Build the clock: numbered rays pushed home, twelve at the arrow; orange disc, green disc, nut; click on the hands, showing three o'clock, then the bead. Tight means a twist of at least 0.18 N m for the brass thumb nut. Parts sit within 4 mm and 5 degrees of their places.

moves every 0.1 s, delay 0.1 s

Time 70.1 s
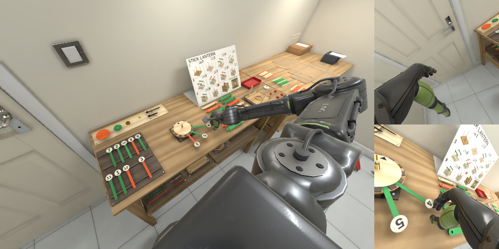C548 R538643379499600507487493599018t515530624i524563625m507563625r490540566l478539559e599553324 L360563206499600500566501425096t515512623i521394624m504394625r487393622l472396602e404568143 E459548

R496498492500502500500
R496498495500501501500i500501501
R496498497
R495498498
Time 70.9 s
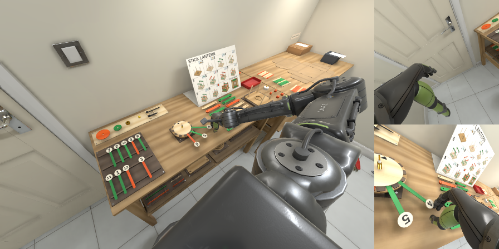C548 R537643377500600507492493599018t515530624i522562626m507563625r490540566l478539559e598553325 L360562206499600500566501425096t515512623i521394624m504394625r487393622l472396602e404568143 E459548

R483497499
R481497498
R480497498
R489498500
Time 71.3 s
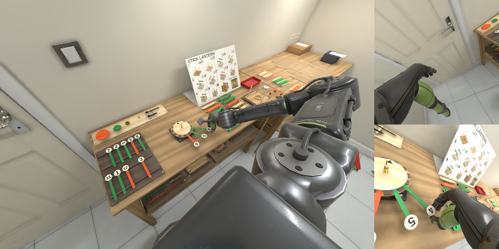C548 R532643376499600507490493599020t514529624i525565626m507563625r490540566l478539559e596554328 L360563206499600500566501425096t515512623i521394624m504394625r487393622l472396602e404568143 E459548

Ri500499500
Ri499499500
R502499500
hold
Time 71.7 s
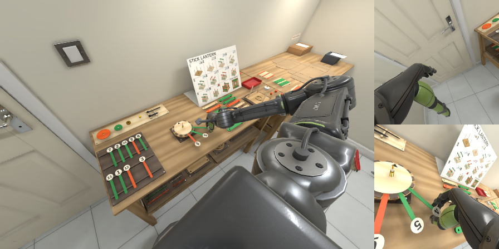C548 R532643376499600507490493599019t515530624i524564626m507564625r490540566l478539559e596554328 L360563206499600500566501425096t515512623i521394624m504394625r487393622l472396602e405568143 E459548

hold
hold
R500500500i500499500
R500501500t500494500i500505500m500506500
R500502500t500488500i500511500m500512500
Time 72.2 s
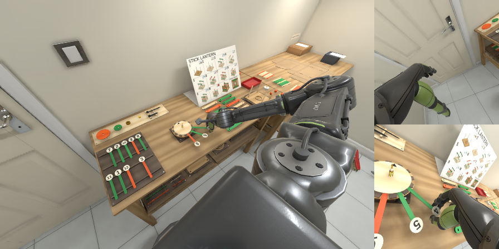C548 R532643376499600507490493599019t515530624i524564626m507564625r490540566l478539559e596554328 L360563206499600500566501425096t515512623i521394624m504394625r487393622l472396602e405568143 E459548

R501503500
hold
R500501500
hold
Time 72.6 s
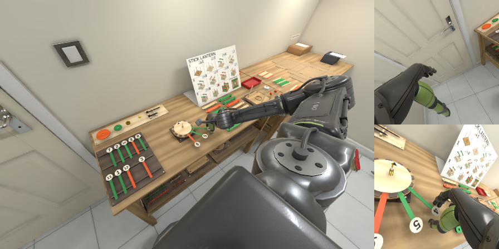C548 R532644376499600507490493599042t515519624i524575626m507575625r490540566l478539559e596554328 L360563206499600500566501425096t515512623i521394624m504394625r487393622l472396602e405568143 E459548

hold
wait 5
R502500500
R505499499
R512498499
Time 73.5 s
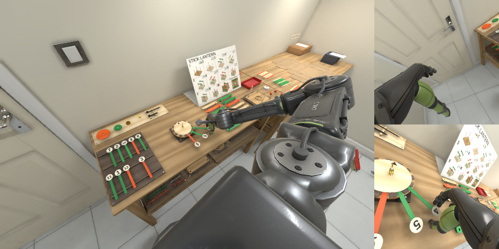C548 R533644376499600507490493599043t515518624i524575626m507576625r490540566l478539559e596554328 L360563206499600500566501425096t515512623i521394624m504394625r487393622l472396602e405568143 E459548

R518498499
R519498499
R517498499t500507500i500493500m500494500
R511498500t500512500i500488500m500488500
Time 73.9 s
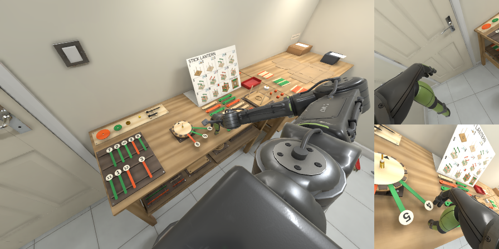C548 R540643376499600507490493599040t515519624i524574626m507575625r490540566l478539559e601552323 L360563206499600500566501425096t515512623i521394624m504394625r487393622l472396602e405568143 E459548

R504499499t500505499i500497499m500498499
R500499497500502499500t502518495i499491497m499492497r500500498l501500499
R498499494500503500500t500503500i500497500m500496500r499500500l501500501
R497499492500504500500t500500501i500497501m500497501r500500501
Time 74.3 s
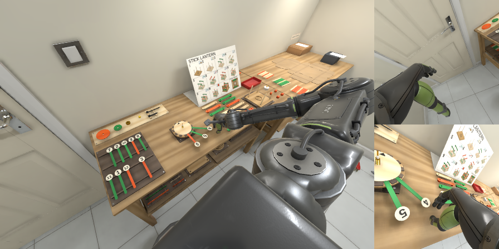C548 R541643375499600507492493599015t516535622i523563624m506565624r490540565l479539559e602552322 L360563206499600500566501425096t515512623i521394624m504394625r487393622l472396602e405568143 E459548

R498499492500504500500t499496502m500499501r500500501l500500501
R498499495t501513497i499493498m500493498r500500499l500500499
R499500497500501500500t500499500i500499499m500499500r500500499l500500499
Rt500498501i500501500r500499500l501500500
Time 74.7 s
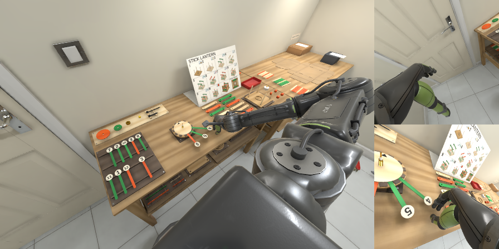C548 R540643372500600507496493600008t516537622i523559624m506560624r490540565l479539559e601552323 L360563206499600500566501425096t515512623i521394624m504394625r487393622l472396602e405568143 E459548

Rr500500501l500500501
hold
Rt500499500
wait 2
R499500500
hold
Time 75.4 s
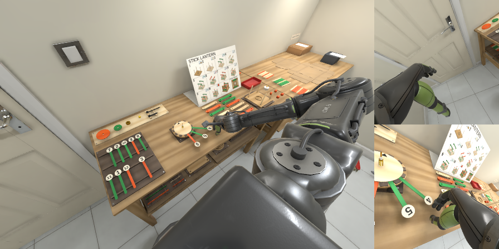C548 R540643372500600507496493600018t515530624i523563625m506563625r490540566l478539560e601552323 L360563206499600500566501425096t515512623i521394624m504394625r487393622l472396602e405568143 E459548

R498501500
R497500500
R496500500
R495499500
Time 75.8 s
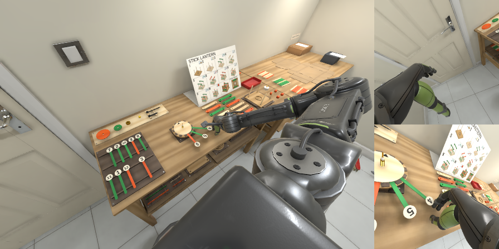C548 R539644372500600507496493600018t515530624i523563625m506563625r490540566l478539560e600553324 L360563206499600500566501425096t515512623i521394624m504394625r487393622l472396602e405568143 E459548

R497499501
hold
R498498503500498501500
R498498506500497501500i501501500
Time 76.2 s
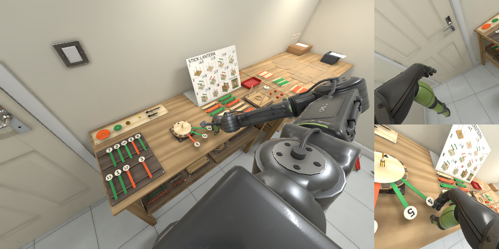C548 R539643373499600507495493600018t515530624i523562625m506563625r490540566l478539560e600553324 L360563206499600500566501425096t515512623i521394624m504394625r487393622l472396602e405568143 E459548

R498498507500497500500
R497498507500496500500
R497498505i501502501
R497498503
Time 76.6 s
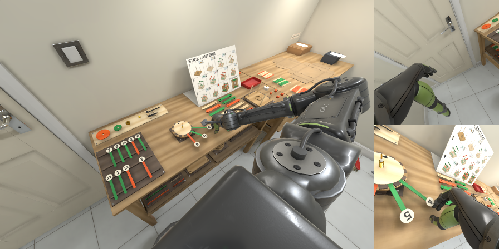C548 R539643376500600507492493599018t515530624i523563625m506563625r490540566l478539560e600553324 L360563206499600500566501425096t515512623i521394624m504394625r487393622l472396602e404568143 E459548

hold
hold
Ri501501500
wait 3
R496499499
R495499499
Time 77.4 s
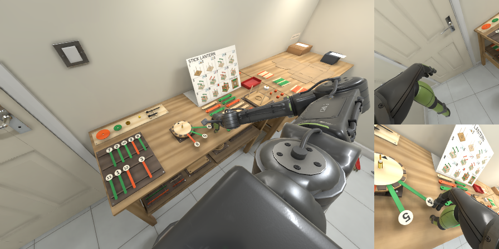C548 R539643376500600507492493599018t515530624i524563625m506563625r490540566l478539560e600553324 L360563206499600500566501425096t515512623i521394624m504394625r487393622l472396602e404568143 E459548

R492499499i502502500
R489498499
R487498498500498501500
R486498498i501501501
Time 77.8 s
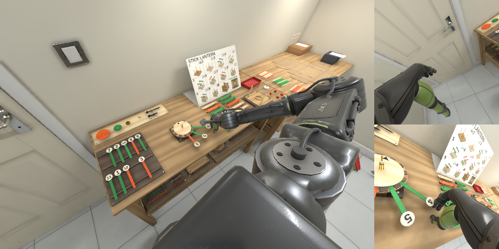C548 R536643376499600507492493599019t515530624i524564625m506563625r490540566l478539560e598553325 L360563206499600500566501425096t515512623i521394624m504394625r487393622l472396602e404568143 E459548

R486498498
R487498498
R489498499
hold
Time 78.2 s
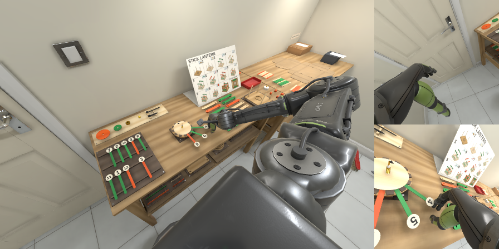C548 R534643375500600507492493599018t515530624i524563626m506563625r490540566l478539560e597554327 L360563206499600500566501425096t515512623i521394624m504394625r487393622l472396602e404568143 E459548

R493498499
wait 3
R496499499
R499499500
R501498500i502502500
